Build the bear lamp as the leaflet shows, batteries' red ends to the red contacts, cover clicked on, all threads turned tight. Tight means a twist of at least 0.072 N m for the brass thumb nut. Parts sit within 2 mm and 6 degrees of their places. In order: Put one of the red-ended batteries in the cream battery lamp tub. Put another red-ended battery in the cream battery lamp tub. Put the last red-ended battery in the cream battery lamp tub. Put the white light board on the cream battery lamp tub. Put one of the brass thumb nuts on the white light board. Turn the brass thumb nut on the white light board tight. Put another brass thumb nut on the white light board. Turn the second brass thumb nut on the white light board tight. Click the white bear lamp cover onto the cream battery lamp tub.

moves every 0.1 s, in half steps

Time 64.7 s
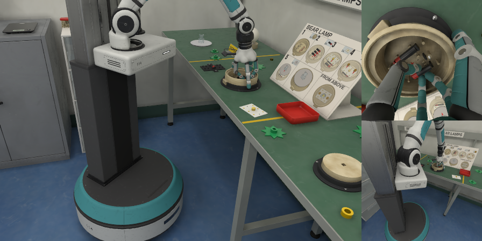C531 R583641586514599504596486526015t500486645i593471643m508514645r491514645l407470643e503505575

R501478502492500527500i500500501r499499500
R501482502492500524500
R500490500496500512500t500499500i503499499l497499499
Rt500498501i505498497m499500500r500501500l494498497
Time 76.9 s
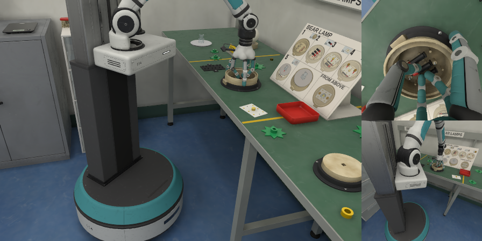C531 R577638585500600500596500527013t500485645i589471645m508512644r492511645l410471645e503505576

Rt500497501i516495490m502502502r498503501l484495491
Ri517494489
Ri512496491l489496492
R497496499t500502501i510497492m500499501r501499501l491497492
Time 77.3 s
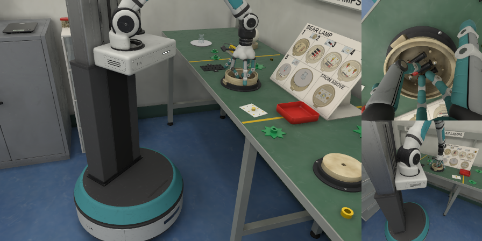C531 R577638585500600500596500527018t500483646i607465634m510514646r490514646l395466636e503505576

Rt500504501m498497501r502497501
hold
Rt500505500m497496500r503496500
Rt500505500m497495500r503496500
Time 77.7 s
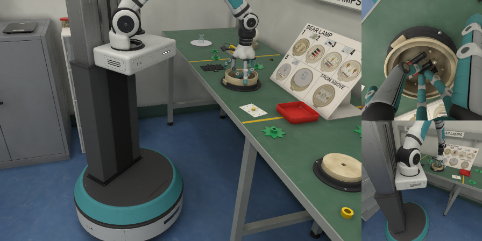C531 R577638585499600500596500527011t500487647i612464630m508511647r492511647l388464630e503505576

Rt500505500m497495500r503496500
Rt500505500m496495500r503495500
Rt500505500m499499499r504494501
Rt500502499m497497498r505494501
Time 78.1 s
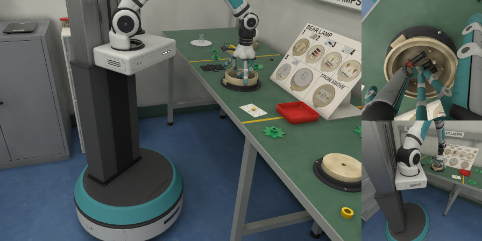C531 R577638585500600500596500527002t500493647i612464630m507508648r493508649l388464629e503505576

Rt500505496i499500500m495494495r505495495l501500501
R497502499i498500501m494494496l503501503
R496508501i498500502m494494496r504495493
R494512499t500501500i498500502m496497498r503497496l506502505
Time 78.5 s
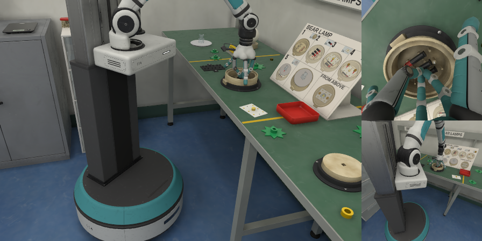C531 R577638585500600500596500527000t500495645i608465634m506506647r494507648l390464631e503506576

R494516499i499500501l506502505
R494518499t500502499m495495497r505495496l506502504
R493520497t500503498i501500499l502501502
R493522497l499500500
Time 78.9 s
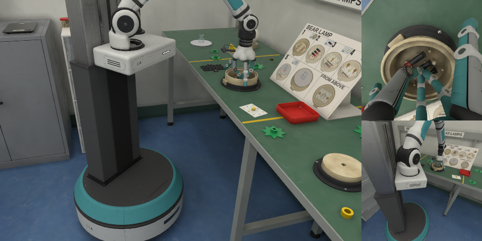C531 R577640585500600500596499527000t500495645i607465634m506506647r493507647l396466636e504506576

Rl498499499
R493524497
Rl497499498
hold
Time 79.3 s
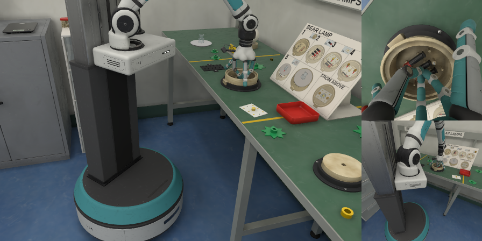C531 R577640585500600501596499527000t500494645i606466635m506506647r493507647l394466636e504506576

hold
R493512497t500501499i504499497m497498498r503498497
R493500497t500489501m504507500r497507499l497499498
R493494497t500478502i506498494m510516500r490516500l496499497
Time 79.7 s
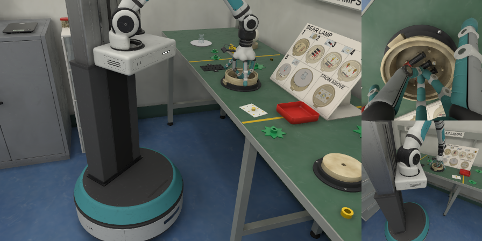C531 R577640585500600500596500527002t500493645i608465634m506507646r492508646l390464632e504506576

R493486497t500474501m513519500r489517500l497499497
R496474498r490515501
R497464499i502499498
R498452501
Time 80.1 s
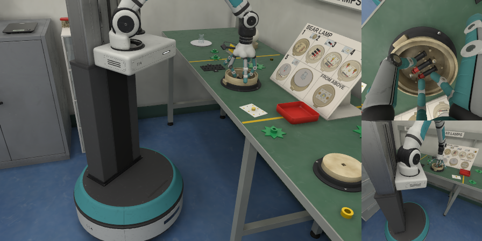C531 R577635585500600500596500527047t500468646i612464629m518525646r482525647l388464630e501504575

R498442501r499502500
R497450499m501501500
R497466499
R497482499
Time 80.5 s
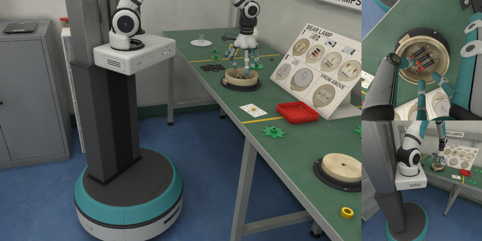C531 R577626585500600500596500527050t500467646i613463629m519526646r481527647l388463629e497500575

hold
R499496498
hold
hold
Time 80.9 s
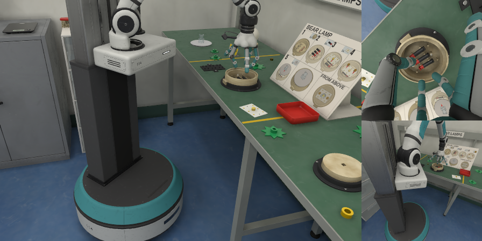C531 R577625585499600500596501527050t500467646i613463629m519526646r481527647l388463629e496500575

hold
Rt500497502i499501502m502503502r498502501l501500501
Rt500484505i493503506m510513504r490513504l507502506
Rt500466505i483506512m521530504r478530504l517505512
Rt500455501i477507515m528539500r471540500l523508515
Rt500460496i480506512m525534496r476534496l521507512
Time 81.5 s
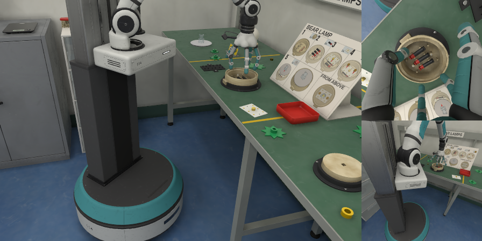C531 R577625585499600500596500527114t500435652i599468640m538552652r462552652l402468640e496500575

Rt500474495i487504507
Rt500488496l506502503
hold
Rr499501499
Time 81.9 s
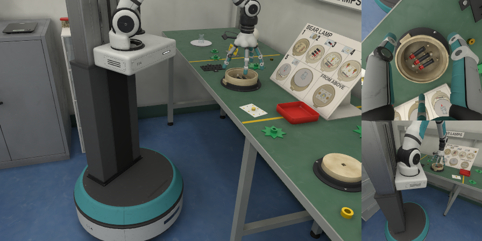C531 R577625585499600500596500527158t500410647i586472646m553572647r448572647l414472647e496500575

R497496492t500505500i496501500m498498500r501498499l504501500
R498490475501498497500t500508500i493502500m496495500r503495500l507502500
R496490445500494490500t500511500i491503500m494492500r505493500l509503500
R495494411499492481500t500510500i490503500m494492500r506492500l509503500
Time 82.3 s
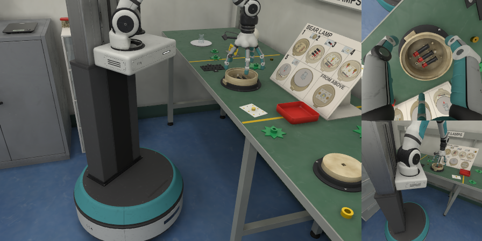C531 R577624579503600500596497529150t500418647i579474647m549567647r451567647l421474647e494499572

R496498387497492478500t500508500i490503500m494492500r506491500l510503500
R496498377495490475500t500506500i490503500m494492500r506491500l510503500
R497498374492490481500t500505500i489504500m494492500r507491500l510503500
R498498373492490496500t500505500i489504500m494492500r507491500l510504500
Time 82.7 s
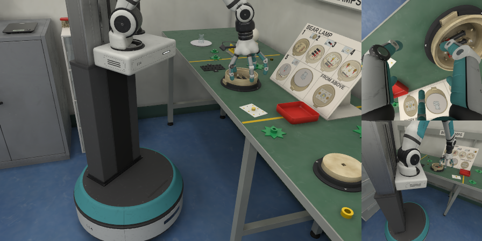C531 R577623554518598498592483536127t500427647i567478647m542557647r459557647l433478647e488495564

R503498372495490511500t500506500i489504500m494492500r507491500l510504500
R504498371499490523500t500507500i489503500m494491500r506491500l510504500
R502508378501488526500t500508500i489503500m494491500r507491500l511503500
R500524393502490521500t500509500i489504500m493491500r507491500l511503500
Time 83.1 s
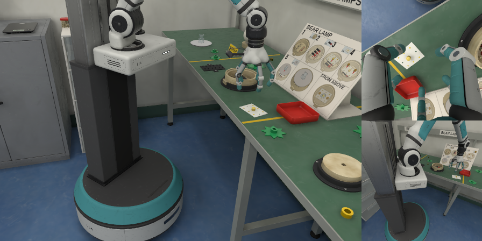C531 R577624527506600499590495544104t500435647i554482647m535547647r466546647l445482647e496501553

R497536425503492512500t500509500i489504500m493491500r507491500l511503500
R497540463t500509500i489504500m493491500r507490500l511504500
R498530489t500509500i488504500m493490500r507490500l511504500
R498514501t500510500i488504500m493490500r507490500l512504500
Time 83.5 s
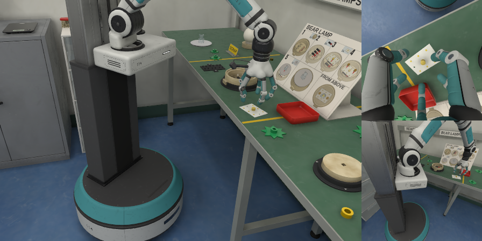C531 R577632516500600501588500547079t500446647i541487647m527537647r475535647l458486647e502508547

Rt500510500i488504500m493490500r507490500l512504500
R497500499t500511500i489504500m493490500r507490500l512504500
Rt500511500i489504500m493490500r507490500l512504500
R497498499t500511499i494502499m493491499r504495499l506502499
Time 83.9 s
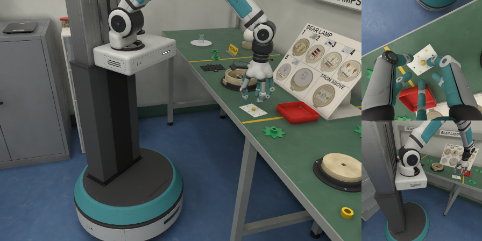C531 R577633516500600500588500547052t500459647i528491647m519525647r483524647l471491647e502508547

Rt500511499i494502499m496495499r504495499l506502499
Rt500511500m497496500l504501500
Rt500509500i499500500m499499500r500499500l501500500
Rt500506497i489503495m493490495r507491495l511503495
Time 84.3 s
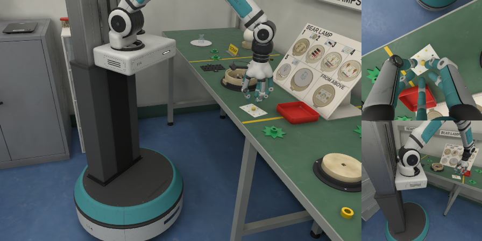C531 R577633516500600500588500547034t500473647i523493646m514520647r486519646l477492647e502508547

Rt500515492i476507487m485479486r515479487l525508486
Rt500502501i501500501m500501501r500500501l500500501
Rt500502501i499500500m499498500r501499500l501501500
Rt500509496i490505493m493490492r507490492l510505493
